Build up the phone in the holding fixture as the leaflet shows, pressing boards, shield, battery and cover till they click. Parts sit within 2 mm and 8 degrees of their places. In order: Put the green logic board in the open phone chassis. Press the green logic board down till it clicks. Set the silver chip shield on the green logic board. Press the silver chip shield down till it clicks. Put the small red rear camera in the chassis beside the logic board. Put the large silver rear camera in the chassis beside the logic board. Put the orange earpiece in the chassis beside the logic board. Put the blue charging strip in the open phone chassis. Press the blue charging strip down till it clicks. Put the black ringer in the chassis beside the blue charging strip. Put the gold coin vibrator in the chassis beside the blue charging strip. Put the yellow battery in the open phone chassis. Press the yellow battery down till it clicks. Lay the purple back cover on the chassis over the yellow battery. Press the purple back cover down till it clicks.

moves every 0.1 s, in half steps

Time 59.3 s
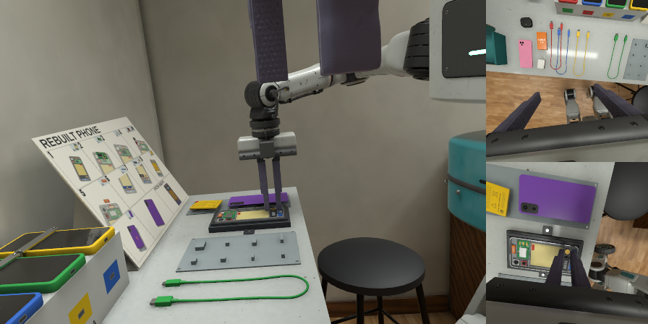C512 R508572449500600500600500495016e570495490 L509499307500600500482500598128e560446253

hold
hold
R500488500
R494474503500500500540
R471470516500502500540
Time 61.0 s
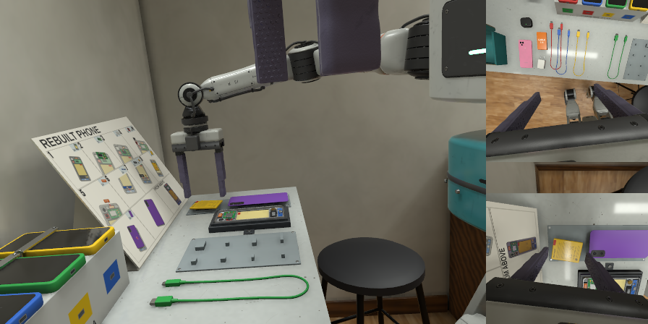C512 R464568476500600499598500480088e538489477 L509499307500600500482500598128e560446253

hold
R500502500
R500516500500502500500
R499528501500504500500
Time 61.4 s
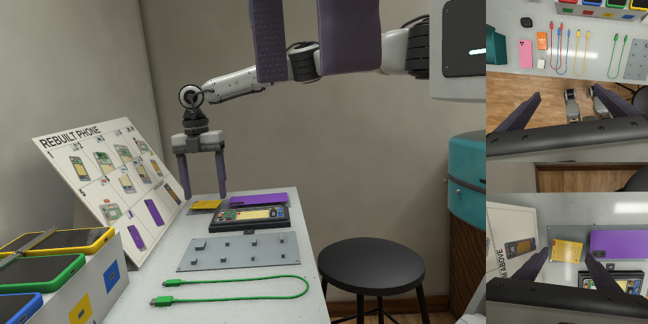C512 R464570476500600500598500479088e538490477 L510499307500600500482500598128e560446253

R499526501
R500518500
R500510500
R500506500
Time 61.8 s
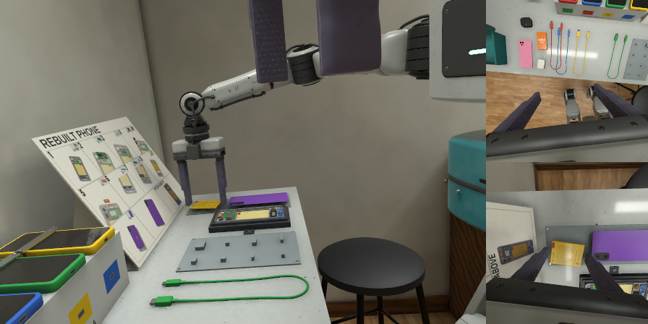C512 R464574476500600500598500478088e538491476 L509499307500600500482500598128e560446253

hold
hold
R500500500501500499484
hold
